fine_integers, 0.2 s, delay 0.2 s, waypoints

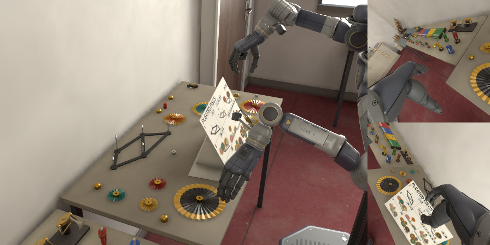R 488 65 1221, -1 -1 -100, 92 39 -1, 40, tips 15 20 124, 24 74 125, 6 75 125, -10 40 66, -21 39 60. L 443 480 1020, 0 0 -100, -54 -84 0, 96, tips 15 12 123, 21 -106 124, 4 -106 125, -13 -107 122, -28 -104 102. Base. Camera 354 1341 1735, 24 -83 -50, -96 -27 0
48814,6492,122142,-17365,-26173,131,3955,1518,1962,12438,2382,7378,12546,596,7455,12492,-954,4002,6584,-2149,3904,5997,44337,47987,101982,-30114,8918,-16,9600,1506,1199,12309,2109,-10566,12423,399,-10620,12530,-1253,-10690,12154,-2813,-10438,10222,0,0,0

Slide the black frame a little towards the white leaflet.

50386,9091,119431,-16727,-26585,14,3964,1521,2001,12463,2379,7352,12569,596,7416,12540,-974,3948,6631,-2134,3905,6009,44330,47953,102000,-30083,8908,-20,9600,1506,1199,12309,2109,-10566,12423,399,-10620,12530,-1253,-10691,12154,-2813,-10438,10222,0,0,0
